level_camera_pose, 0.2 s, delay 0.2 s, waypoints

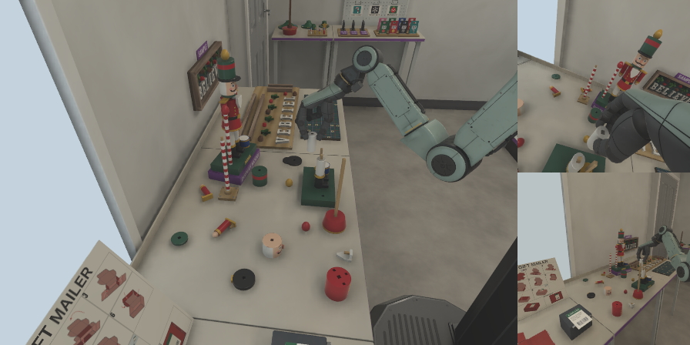R 152 522 877, -7 98 -19, -94 -1 34, 19, tips 19 36 149, 31 74 151, 8 74 149, -14 51 68. Base. Camera 739, -2 61 80, 100 3 0
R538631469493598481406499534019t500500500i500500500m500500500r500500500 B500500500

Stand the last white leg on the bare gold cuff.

R541629473493598482406500533004t502516495i498489497m500495498r500499501
